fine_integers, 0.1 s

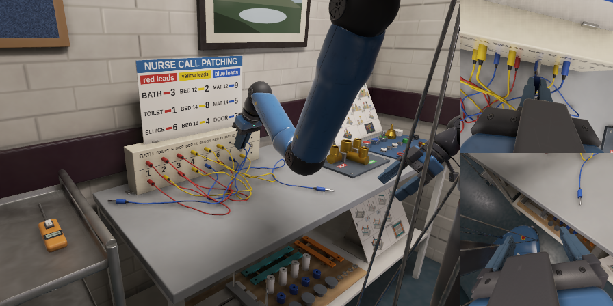R 284 34 882, -6 68 -73, 100 9 0, 94. L 544 482 895, 30 31 -90, 72 -69 0, 12. Base. Camera -560 358 1269, 93 14 -35, 15 -99 0
28424,3386,88176,-16886,-18522,-6654,9400,54387,48213,89535,-26682,-11434,-6114,1210,0,0,0

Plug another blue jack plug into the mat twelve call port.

28451,3393,88171,-16887,-18520,-6652,9400,54508,48341,89518,-26757,-11399,-6042,0,4,3,0
